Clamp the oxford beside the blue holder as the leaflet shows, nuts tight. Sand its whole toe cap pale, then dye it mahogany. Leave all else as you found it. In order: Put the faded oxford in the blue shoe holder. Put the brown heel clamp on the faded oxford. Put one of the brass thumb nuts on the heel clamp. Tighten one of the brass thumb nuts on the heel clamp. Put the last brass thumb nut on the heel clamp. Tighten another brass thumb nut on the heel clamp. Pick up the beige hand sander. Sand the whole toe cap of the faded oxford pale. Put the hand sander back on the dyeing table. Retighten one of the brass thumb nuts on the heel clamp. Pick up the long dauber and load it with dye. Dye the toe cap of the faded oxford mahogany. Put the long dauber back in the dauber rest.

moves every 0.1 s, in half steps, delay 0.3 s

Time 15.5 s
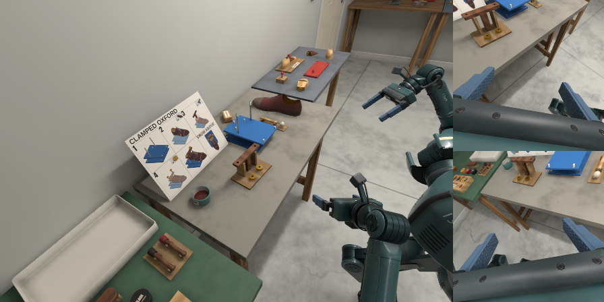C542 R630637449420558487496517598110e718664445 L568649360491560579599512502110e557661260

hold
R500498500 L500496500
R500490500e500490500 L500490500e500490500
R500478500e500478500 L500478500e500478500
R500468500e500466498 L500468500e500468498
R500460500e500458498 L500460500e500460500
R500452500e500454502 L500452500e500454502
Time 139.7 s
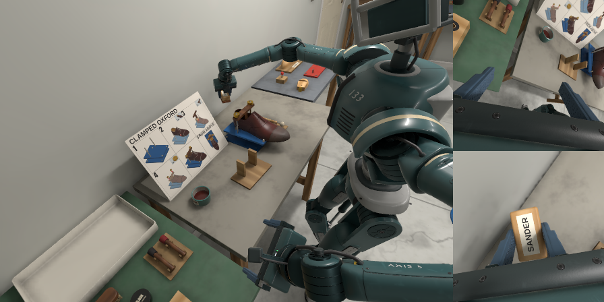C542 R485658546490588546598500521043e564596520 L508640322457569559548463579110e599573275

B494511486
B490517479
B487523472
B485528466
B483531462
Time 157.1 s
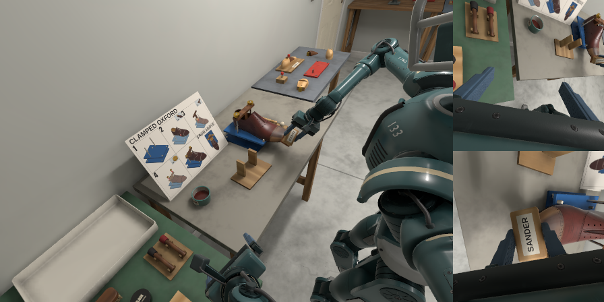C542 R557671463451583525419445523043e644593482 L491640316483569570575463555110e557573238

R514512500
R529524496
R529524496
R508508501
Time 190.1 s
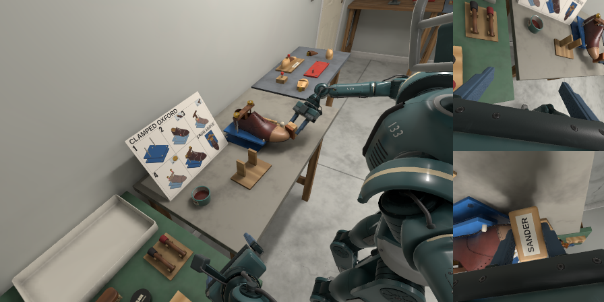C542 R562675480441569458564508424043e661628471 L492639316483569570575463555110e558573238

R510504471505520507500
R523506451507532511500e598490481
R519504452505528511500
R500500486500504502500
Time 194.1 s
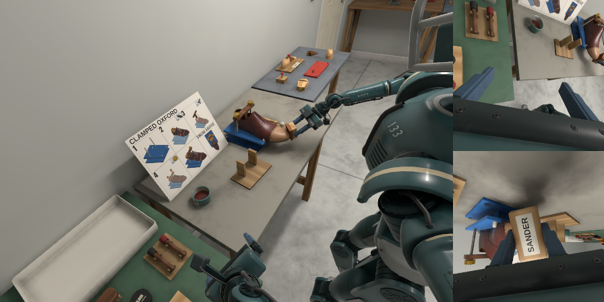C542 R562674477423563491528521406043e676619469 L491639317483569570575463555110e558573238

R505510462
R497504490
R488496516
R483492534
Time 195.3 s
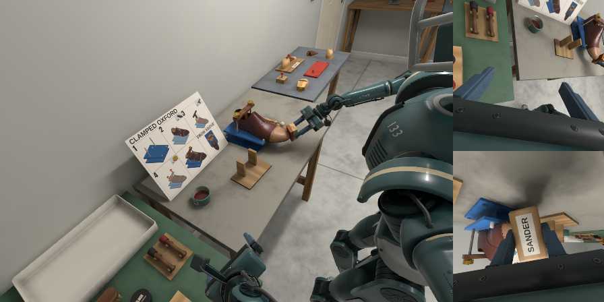C542 R563675474422562492527522406043e677619469 L491639317483569570575463555110e558573238

R483492534
R489498507
R497504479
R504510460
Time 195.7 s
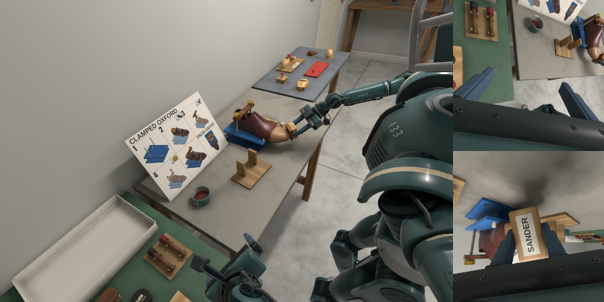C542 R562674477423563491528521406043e676619469 L491639317483569570575463555110e558573238

R503510462
R496504487
R488498512
R487496518
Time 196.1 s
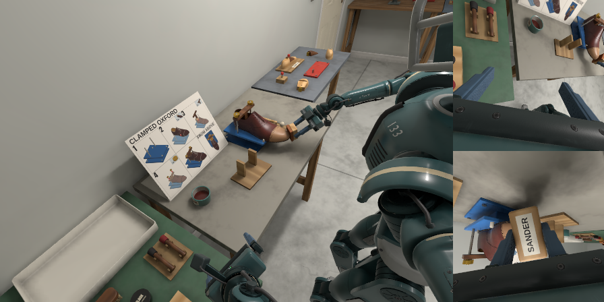C542 R563675474422562492527522406043e677619469 L491639317483569570575463555110e558573238

R489498509
hold
hold
R501498504
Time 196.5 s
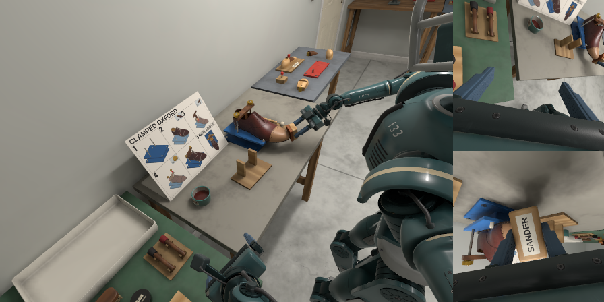C542 R563675475423563491528522406043e676619469 L491639317483569570575463555110e558573238

R513494506
R525492508
R529490506
R522494505
R512496502
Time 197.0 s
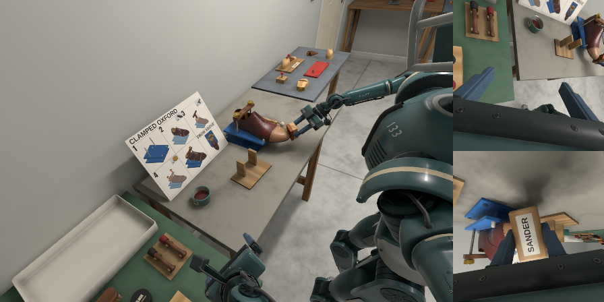C542 R565674476422562491528522406043e678615469 L491640317483569570575463555110e558573238

hold
hold
R500500500
hold
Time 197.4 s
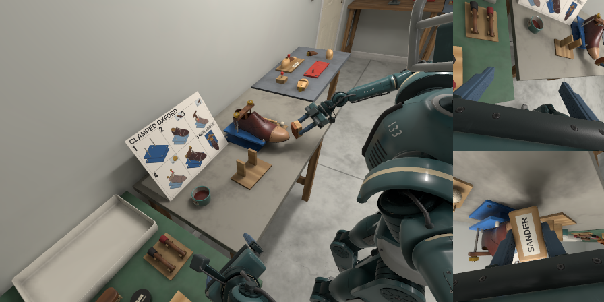C542 R569673477422562491528522406043e680611469 L491640317483569570575463555110e558573238

hold
Re503514494
Re508524489
R500500500e508534485
Re509540481
Re510548475
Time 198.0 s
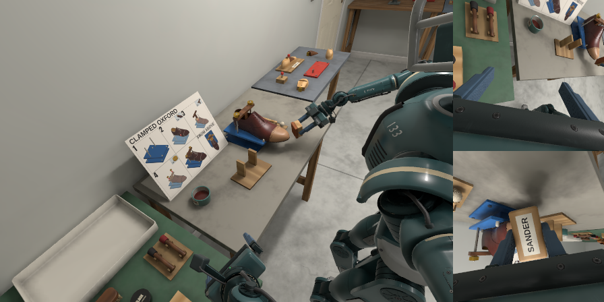C542 R569673477422562491528522406043e681614468 L491640317483569570575463555110e558573238

R500500500502500500500e506556471
R500500500e503564464
Re497568461
Re492570458
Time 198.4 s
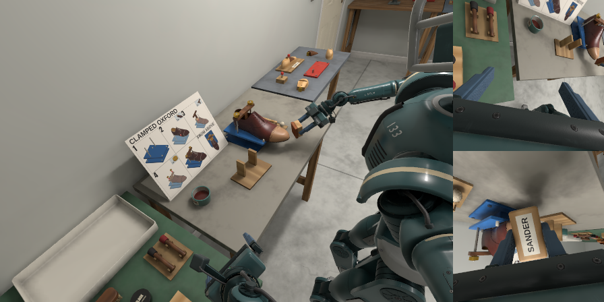C542 R569672477422563491528522406043e683624463 L491640317483569570575463555110e558573238

R500500502e486572456
Re478570453
Re473568450
R498498500e467566451
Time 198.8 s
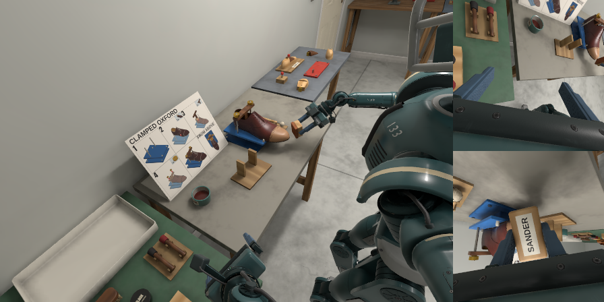C542 R569673477422563492528522407043e682635456 L491640317483569570575463555110e558573238

Re474544466
hold
hold
hold
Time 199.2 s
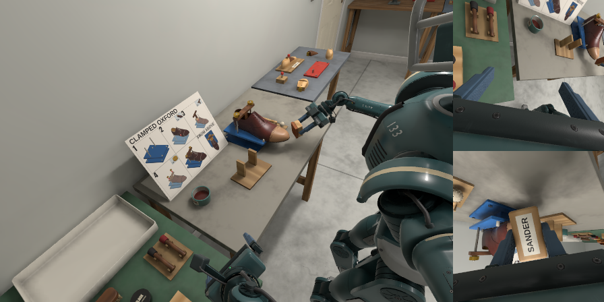C542 R569673477422563491528522407043e677650446 L491640317483569570575463555110e558573238

R500486498
R502468498
R502444498
R500424500
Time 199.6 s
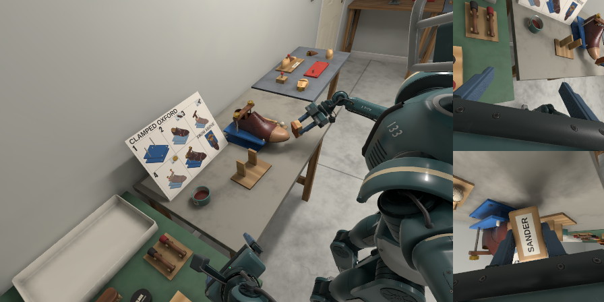C542 R569673477422563492528522407043e675652444 L491640317483569570575463555110e558573238

R500416500
R500410500
R500408500
R500412500
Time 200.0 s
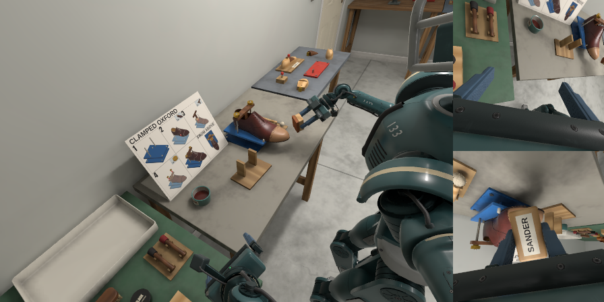C542 R569661477423563492528522406043e675649448 L491640317483569570575463555110e558573238

R500426500
R500442500
R500462500
R500480500
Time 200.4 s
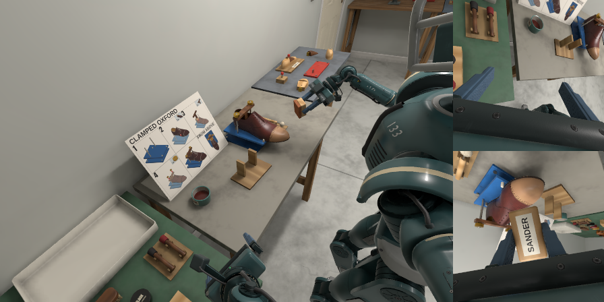C542 R569642477423563492528522406043e673642457 L491640317483569570575463555110e558573238

hold
hold
hold
B503498504
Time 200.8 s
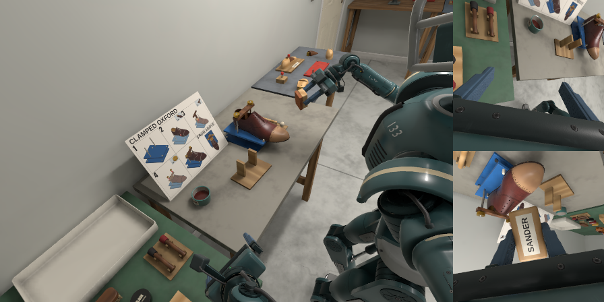C542 R569633477422563492528522406043e672638461 L491640317483569570575463555110e558573238

B510494516
B519489532
B529485547
B536481559
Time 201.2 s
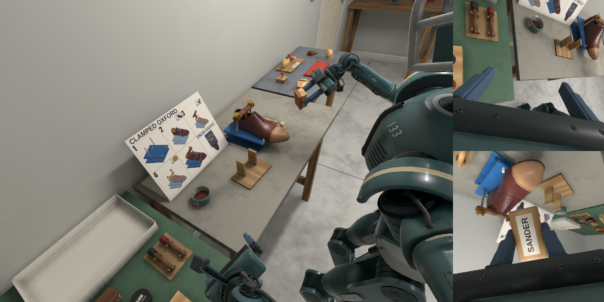C542 R568632477422562491529522407043e671638461 L491640316482569570574463555110e558573239

B541479566
B542479568
B540480565
B535482558
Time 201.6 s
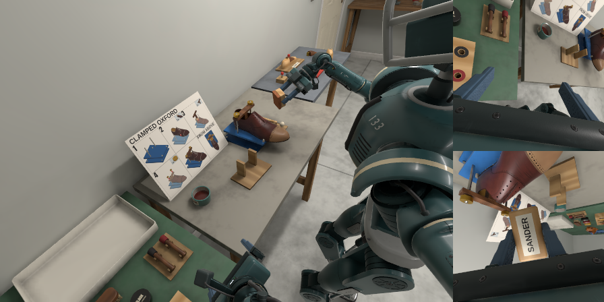C542 R542633481425562479542522412043e651638479 L491640311472569567565463566110e567573243

B527486545
B518491529
B508496513
hold
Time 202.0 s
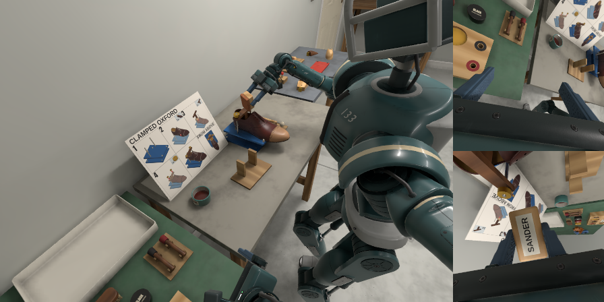C542 R510633481430563466558522421043e615638499 L491640304460569560552463577110e579573252

hold
hold
hold
hold
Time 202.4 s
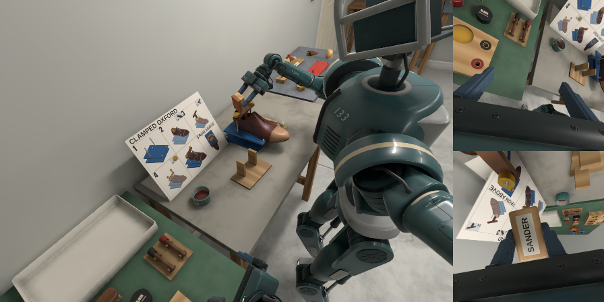C542 R503633480431562463561522424043e605638504 L491640302458569559549463579110e582573255

hold
hold
B498496500
B495488501
B492479502
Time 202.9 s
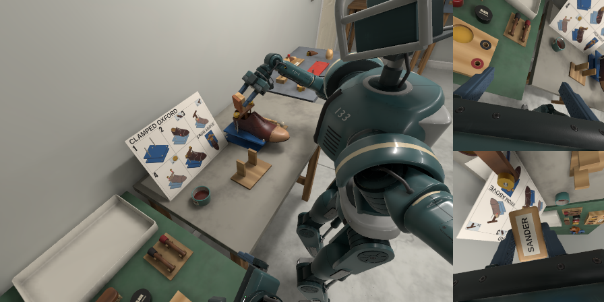C542 R504633480431562463561522424043e605638504 L491640302458569559549463579110e582573255

B490475502
B490476502
B493482502
B497491501
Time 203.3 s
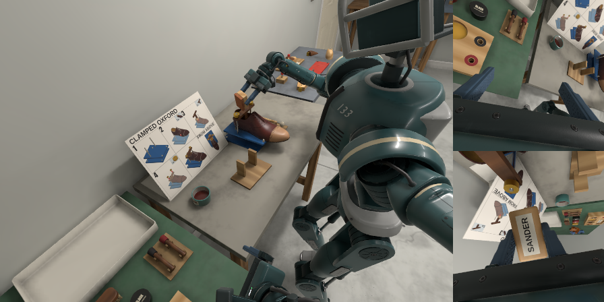C542 R507633485431562463561522424043e608638508 L496640307458569559549463579110e585573259

hold
hold
hold
hold
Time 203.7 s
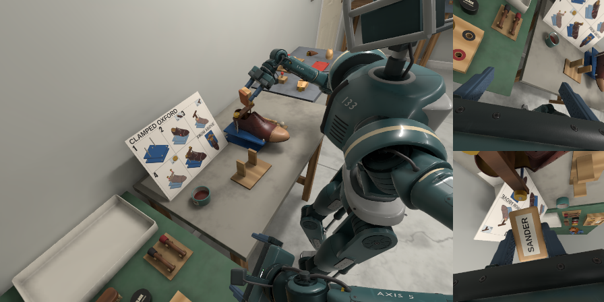C542 R511633491431562463561522424043e612638515 L500639313457569558548463579110e591573266

hold
hold
R495508507506498499500
R491516521515496496500
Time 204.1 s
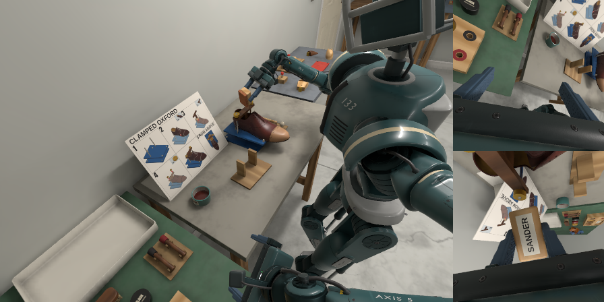C542 R511633490431562463561522424043e612638514 L500640312457569559548463579110e591573265

R483526536525492493500
R477536547533488493500
R469544564542484488500
R460548581551480483500
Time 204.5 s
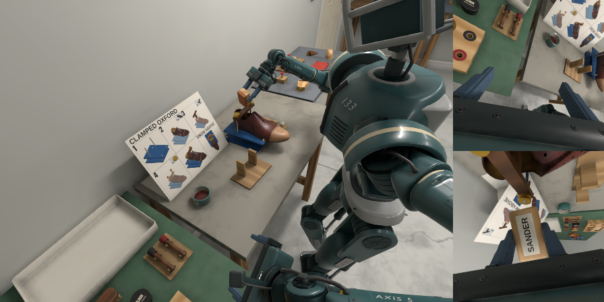C542 R508636494434568467564528429043e610635517 L500640312457569559548463579110e591573265

R454546595557476480500
R454548601560472478500
R453548602558470474500
R451550602555468469500
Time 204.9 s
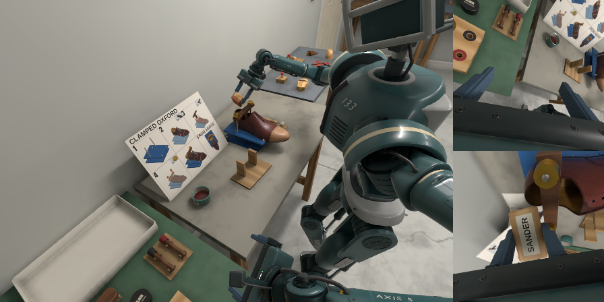C542 R502645508445582483576540449043e603629520 L500640312457569559548463579110e591573265

R455558593551466465500
R462568584550466463500
R473572563543468464500
R481572546535472467500
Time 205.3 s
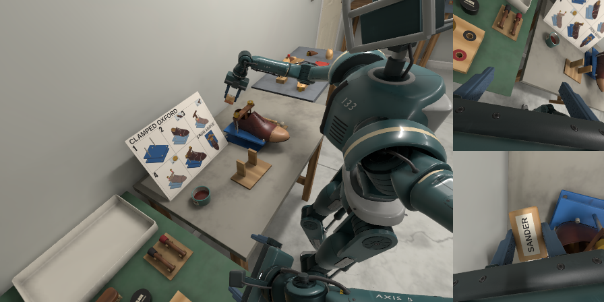C542 R492656531465593509592536485043e585625519 L500640312457569558548463579110e591573265

R487564533528478472500
R491552523521484479500
R494540511512490488500
R496530501
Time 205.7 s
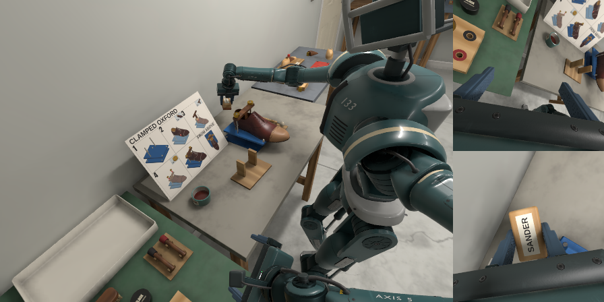C542 R487671544487594531599509514043e569624512 L500640312457569558548463579110e591573265

R498516500502498498500
R500506498
hold
hold
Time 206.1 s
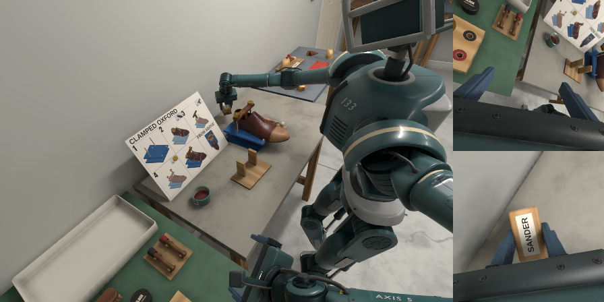C542 R486679546492592537598500520043e563625508 L500640312457569559548463579110e591573265

R500512500
R498526498
R498538498
R500542498500500502500
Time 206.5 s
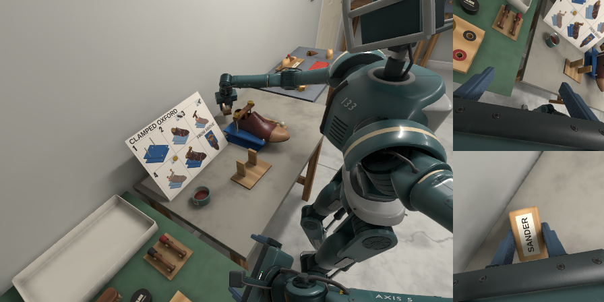C542 R486680546492592538598500521043e563625508 L500640312457569559548463579110e591573265

R500538498
R500528500
R500520500
R500514500
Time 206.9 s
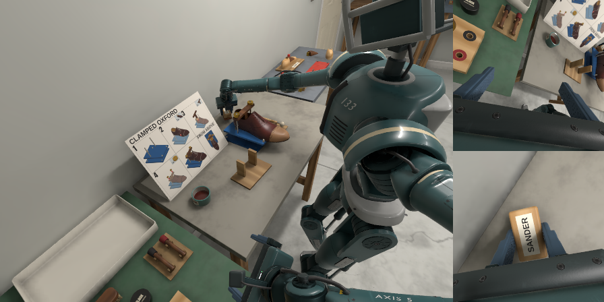C542 R486688546492592538598500521043e562627506 L500640312457569559548463579110e591573265

R500506500
R500502500500500500529
hold
hold
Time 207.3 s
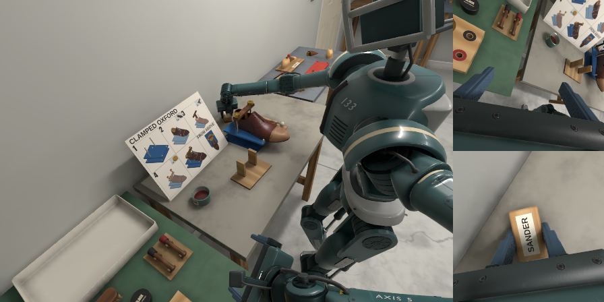C542 R486692546492592538598500521043e561629504 L500640312457569559548463579110e591573265

hold
hold
hold
hold
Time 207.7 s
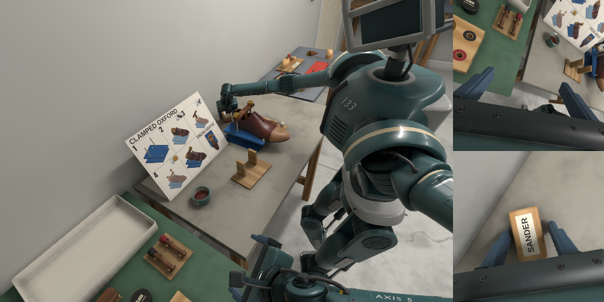C542 R486692546492592538598500521069e561629504 L500640312457569559548463579110e591573265

hold
R500480500
R500458500500498500497
R502440498499492496500
R505436497499482492494
R505446495500466488500
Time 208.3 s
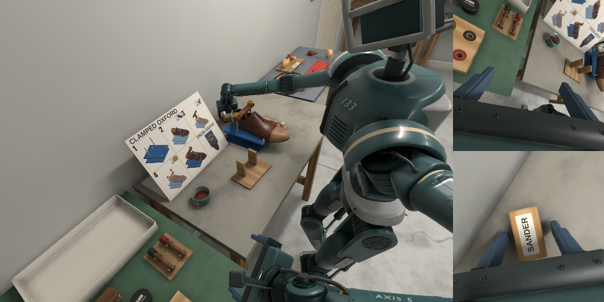C542 R486689546492592538598500521072e562628506 L500640312457569559548463579110e591573265

R509460491498454484493
R512462490499442480500
R512456488497432475491
R514450486498424473500
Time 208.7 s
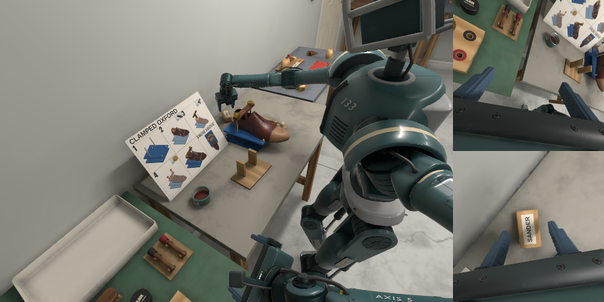C542 R486678545491593536594495535064e564624509 L500640312457569559548463579110e591573265

R516446484498418471494
R516446484498416471500
R516444484498414471500e505476511
R516444484498412473500
